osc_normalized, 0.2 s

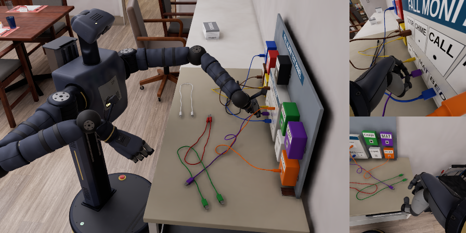R 437 -247 224, 4 50 -86, 100 -7 0, 14, tips 17 26 106, 17 67 108, 7 43 75, -10 40 66, -21 39 60. L 694 383 50, 46 20 -87, 33 -94 -4, 0, tips 17 -41 107, 19 -55 108, 7 -43 73, -10 -40 65, -21 -39 59. Base. Camera 938 -923 941, -39 72 -57, 89 46 -4

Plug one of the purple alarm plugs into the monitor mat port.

[0.000, 0.000, 0.000, 0.000, 0.000, 0.000, 0.71, 0.000, 0.000, 0.000, 0.000, 0.000, 0.000, 0.000, 0.000, 0.000, 0.000, 0.000, 0.000, 0.000, 0.000, 0.000, 0.033, 0.011, -0.001, 0.000, 0.000, 0.000, 1.00, 0.001, -0.009, -0.003, 0.000, 0.007, -0.002, 0.000, 0.000, 0.000, 0.000, -0.006, -0.005, -0.003, -0.002, -0.006, 0.000, 0.000, 0.000]
